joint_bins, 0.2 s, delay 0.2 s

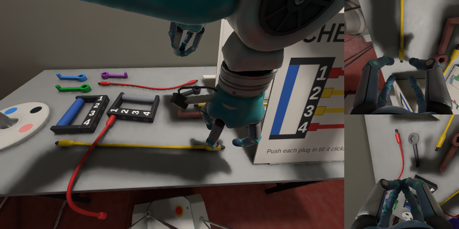R joints 91 41 -94 101 72 -58 -53, 508 -84 170, 35 15 -93, -73 67 -17, 1, tips 0 -7 122, 8 0 122, 0 7 122, -8 0 122. L joints 80 -2 -86 87 72 -73 -38, 276 -141 79, -1 -14 -99, 80 59 -9, 46, tips 0 30 123, 30 0 123, 0 -29 123, -30 0 123. Torso joints 443. Base. Head -8 48. Camera 155 -11 294, 66 -9 -74, -14 -99 0

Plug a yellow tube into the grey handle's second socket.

128 128 128 128 128 128 128 0 128 128 128 128 128 128 128 128 128 128 128 128 122 131 122 128 123 133 124 92 128 128 128 128 128 128 128 128 128 128 128 128 128 128 128 128 128 128
